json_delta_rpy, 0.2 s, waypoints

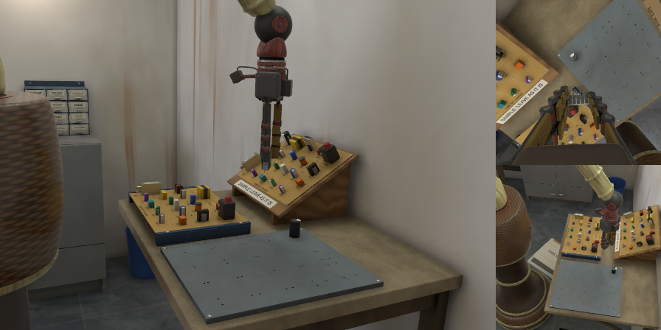R 588 -261 202, 0 -1 -100, -84 -54 1, 35. Camera -152 -984 412, 67 71 -23, 73 -68 4

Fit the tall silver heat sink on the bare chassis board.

{"arm": {"position": {"x": 5.2, "y": 64.5, "z": -32.9}, "rotation": {"roll": 0.5, "pitch": -0.1, "yaw": 12.5}, "grip": 0.19}}
